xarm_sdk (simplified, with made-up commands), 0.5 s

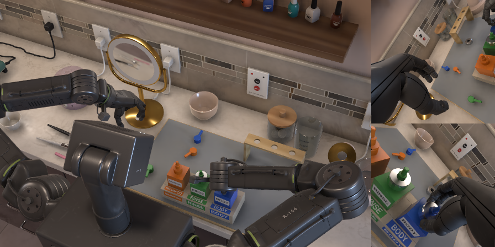R 424 -69 990, -1 1 -100, 97 22 -1, 28, tips 13 19 104, 20 59 105, 6 60 105, -8 34 49, -18 33 44. L 424 218 1130, 0 0 -100, -86 50 0, 44, tips 13 -11 105, 20 -67 106, 5 -67 105, -8 -34 56, -18 -33 49. Base. Camera -331 -415 2192, 57 34 -75, 46 -89 -6
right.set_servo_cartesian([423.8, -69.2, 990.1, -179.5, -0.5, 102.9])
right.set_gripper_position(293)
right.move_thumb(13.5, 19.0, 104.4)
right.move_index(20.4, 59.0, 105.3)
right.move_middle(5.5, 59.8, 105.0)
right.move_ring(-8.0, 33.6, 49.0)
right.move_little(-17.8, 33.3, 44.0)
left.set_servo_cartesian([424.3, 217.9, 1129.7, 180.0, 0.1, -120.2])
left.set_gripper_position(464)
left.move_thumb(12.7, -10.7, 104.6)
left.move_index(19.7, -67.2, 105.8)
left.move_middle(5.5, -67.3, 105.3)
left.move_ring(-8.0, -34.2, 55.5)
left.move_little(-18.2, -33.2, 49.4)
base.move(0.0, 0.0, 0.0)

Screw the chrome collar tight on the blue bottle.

right.set_servo_cartesian([424.4, -68.3, 990.7, -180.3, 0.2, 63.2])
right.set_gripper_position(138)
right.move_thumb(15.7, 38.2, 99.2)
right.move_index(18.8, 49.0, 103.0)
right.move_middle(5.2, 49.8, 102.0)
right.move_ring(-8.5, 35.1, 47.0)
right.move_little(-17.8, 34.3, 43.3)
left.set_servo_cartesian([424.3, 220.0, 1129.1, 180.0, 0.0, -120.2])
left.set_gripper_position(467)
left.move_thumb(12.8, -10.2, 104.5)
left.move_index(19.7, -67.1, 105.9)
left.move_ring(-8.0, -34.2, 55.6)
left.move_little(-18.1, -33.2, 49.5)
